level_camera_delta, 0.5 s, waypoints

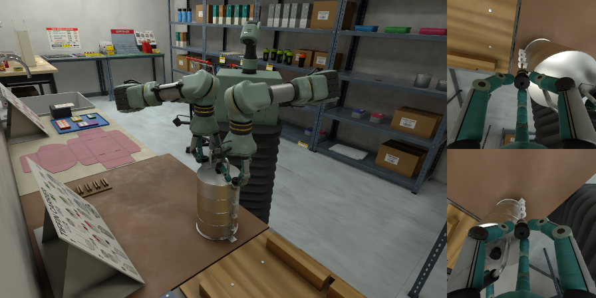R -50 411 790, 0 100 0, 63 0 77, 29, tips 0 -22 146, 21 8 147, -16 16 146. L 55 411 658, 0 100 0, -99 0 15, 28, tips 0 23 147, 17 -13 146, -20 -10 146. Base. Camera 1499, 2 43 90, 100 -4 0

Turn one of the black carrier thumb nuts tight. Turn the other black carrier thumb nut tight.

R501501500501447500504t500499500i500504500m496498500 L498502499500408500505t500500500i504500500m499500500 B500500500
